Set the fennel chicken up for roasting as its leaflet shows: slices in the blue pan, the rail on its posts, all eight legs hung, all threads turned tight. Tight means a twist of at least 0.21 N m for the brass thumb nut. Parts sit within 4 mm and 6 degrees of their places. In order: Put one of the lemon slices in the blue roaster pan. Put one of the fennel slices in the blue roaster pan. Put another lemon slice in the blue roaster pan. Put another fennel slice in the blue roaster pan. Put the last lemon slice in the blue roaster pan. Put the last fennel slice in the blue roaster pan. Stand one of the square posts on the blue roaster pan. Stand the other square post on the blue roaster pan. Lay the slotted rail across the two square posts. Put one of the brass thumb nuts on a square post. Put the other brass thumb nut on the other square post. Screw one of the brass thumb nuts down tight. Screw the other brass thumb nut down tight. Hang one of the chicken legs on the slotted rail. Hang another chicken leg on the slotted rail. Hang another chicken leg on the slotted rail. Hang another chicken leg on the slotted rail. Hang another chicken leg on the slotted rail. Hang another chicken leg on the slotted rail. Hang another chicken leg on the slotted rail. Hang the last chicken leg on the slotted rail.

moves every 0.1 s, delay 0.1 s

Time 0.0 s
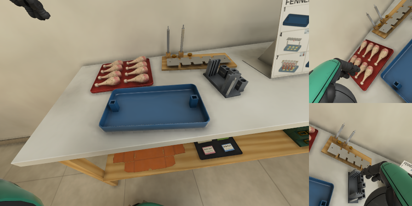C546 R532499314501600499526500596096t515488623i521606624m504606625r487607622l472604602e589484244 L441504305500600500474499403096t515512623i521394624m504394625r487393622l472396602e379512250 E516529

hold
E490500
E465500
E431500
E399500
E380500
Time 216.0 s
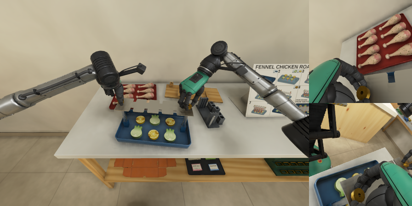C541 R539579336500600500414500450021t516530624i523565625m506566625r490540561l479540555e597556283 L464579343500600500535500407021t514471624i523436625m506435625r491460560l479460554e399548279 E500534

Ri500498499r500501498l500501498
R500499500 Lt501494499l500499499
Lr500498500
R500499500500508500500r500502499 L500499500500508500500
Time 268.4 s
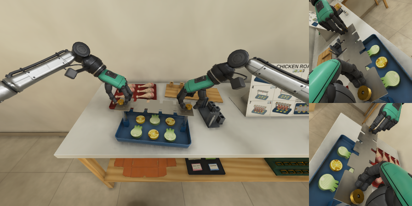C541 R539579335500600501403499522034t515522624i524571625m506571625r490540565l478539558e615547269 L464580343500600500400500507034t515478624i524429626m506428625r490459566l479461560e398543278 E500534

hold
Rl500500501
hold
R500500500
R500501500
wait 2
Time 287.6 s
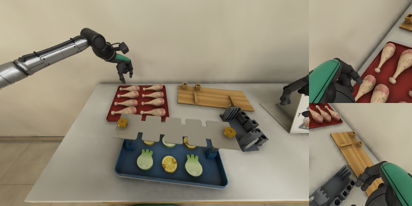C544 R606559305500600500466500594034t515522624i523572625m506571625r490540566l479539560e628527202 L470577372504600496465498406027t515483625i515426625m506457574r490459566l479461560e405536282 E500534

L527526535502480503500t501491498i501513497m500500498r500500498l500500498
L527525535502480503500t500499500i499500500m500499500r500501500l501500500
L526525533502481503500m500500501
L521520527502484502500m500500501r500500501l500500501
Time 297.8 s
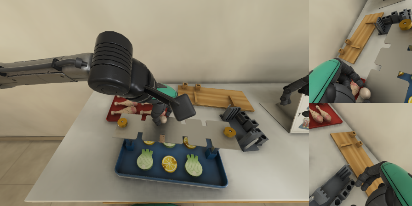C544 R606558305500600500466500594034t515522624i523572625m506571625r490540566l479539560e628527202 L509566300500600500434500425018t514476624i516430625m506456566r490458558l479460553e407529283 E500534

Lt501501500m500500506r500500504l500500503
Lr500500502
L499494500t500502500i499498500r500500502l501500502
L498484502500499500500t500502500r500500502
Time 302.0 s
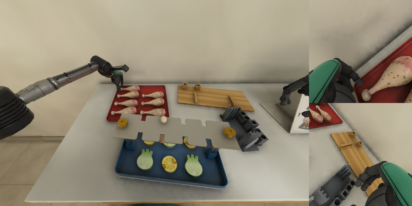C544 R606559305500600500466500594034t515522624i523572625m506571625r490540566l479539560e628527202 L450604390500600500494500400019t515477624i515429625m506456574r490460566l479461560e415546287 E500534

Lt500496500i500505500
Lt500496500i500505500
Lt500496500i501506500
Lt500496500i501506500
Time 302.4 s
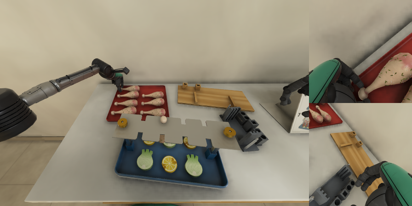C544 R606559305500600500466500594034t515522624i523572625m506571625r490540566l479539560e628527202 L449606390500600500494500400012t515472624i515434626m507456574r490460566l479461560e416547287 E500534

Lt500498499i500503499
Lt501494498i501507498m500500499r500500498l500500499
Lt501489496i502510496m500500497r500500497l501500497
Lt501488497i502511497
Lt501488497m500500497r500500497l501499497
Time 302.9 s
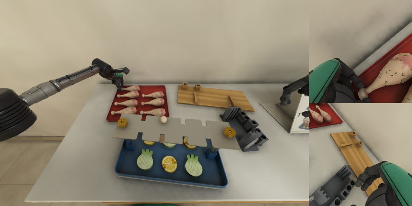C544 R606559305500600500466500594034t515522624i523572625m506571625r490540566l479539560e628527202 L450606390500600500494500400009t515471624i515437626m507456574r490460565l479461559e416547287 E500534

L500498499i501511497m500500497r500500497l501500497
L501490499m500500497l500500498
L504480500m500500497r500500497l500500498
L507472500
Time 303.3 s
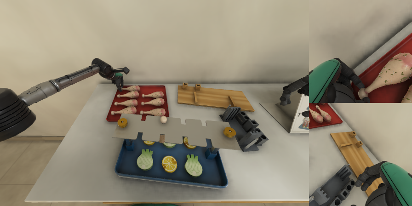C544 R606559305500600500466500594034t515522624i523572625m506571625r490540566l479539560e628527202 L450605389500600500494500400008t516470624i515438626m507456569r490460561l479461555e415547287 E500534

L511468499m500500497r500499497l500499498e500484502
L517465498
L523465498
L530468497m500500497r499499498l500499499
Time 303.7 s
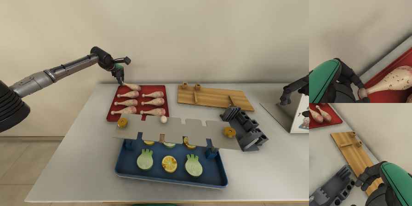C544 R606558305500600500466500594034t515522624i523572625m506571625r490540566l479539560e628527202 L454592389500600500494500400008t515470624i515438625m507456566r490459558l479460553e415541288 E500534

L534470497
L532467498
L528462497m500499499r500498499l500499499
L524459489500503500500e507480502
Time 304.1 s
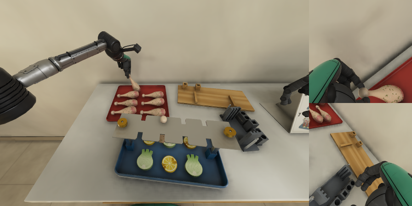C544 R606558305500600500466500594034t515522624i523572625m506571625r490540566l479539560e628527202 L467579388500600500494500400007t515469624i515438625m507456563r490458556l478459552e421536291 E500534

L523460480500506500500e497481497
L524468469500509500500e489486495
L528480460499510500500e485493493
L530489456499511500500
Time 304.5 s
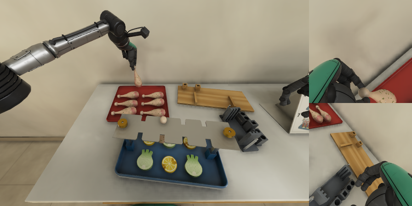C544 R606559305500600500466500594034t515522624i523572625m506571625r490540566l479539560e628527202 L477564381500600500487500401008t516469624i515438626m507455562r490457556l478458551e421529291 E500534

L532495454499511500500
L532500454499511500500
L532500454499512500500
L532500453499512500500e495500498
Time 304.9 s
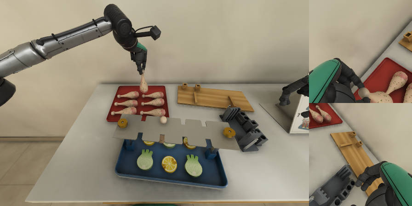C544 R606559305500600500466500594034t515522624i523572625m506571625r490540566l479539560e628527202 L489562363499600500472500404008t516469624i515438626m507455562r490457556l478458551e416529288 E500534

L532500453499511499500e498497499
L532501454499511499500e500498500
L532499454500512500500e505498502
L532500453499512500500e509499504
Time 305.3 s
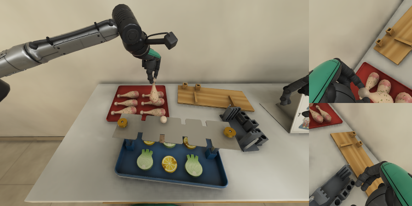C544 R606558305500600500466500594034t515522624i523572625m506571625r490540566l479539560e628527202 L503561344500600500457500410008t516469624i515438626m507455562r490457556l478458551e415528288 E500534

L532500454499511500500e509497504
L532501454499511500500
L531503455500511500500
L529506457500510500500
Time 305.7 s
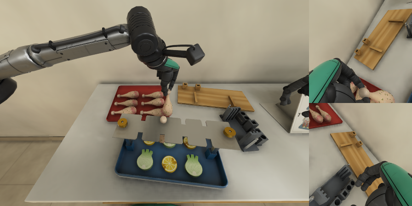C544 R606559305500600500466500594034t515522624i523572625m506571625r490540566l479539560e628527202 L516562325500600500443500418008t516469624i515438626m507455562r490457556l478458551e418527289 E500534

L524508462499509500500
L514508469
L504505476
L499502487500501499500
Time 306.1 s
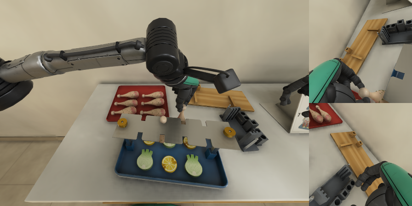C544 R606559305500600500466500594034t515522624i523572625m506571625r490540566l479539560e628527202 L525565309499600500434499425008t516469624i515438626m507455562r490457556l478458551e424528292 E500534

L499500495
hold
L500500500
hold
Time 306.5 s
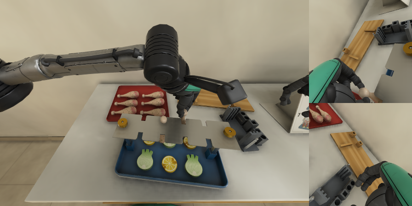C544 R606559305500600500466500594034t515522624i523572625m506571625r490540566l479539560e628527202 L525565306500600500433500426008t516469624i515438626m507455562r490457556l478458551e424529292 E500534

hold
hold
L499500500
hold
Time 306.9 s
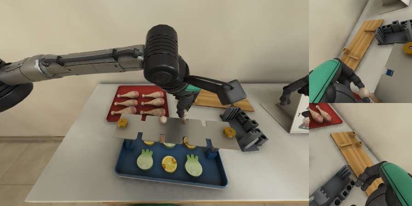C544 R606559305500600500466500594034t515522624i523572625m506571625r490540566l479539560e628527202 L525566306500600500433500426008t516469624i515438626m507455562r490457556l478458551e423529291 E500534

hold
hold
L499499494500499500500
L498499489
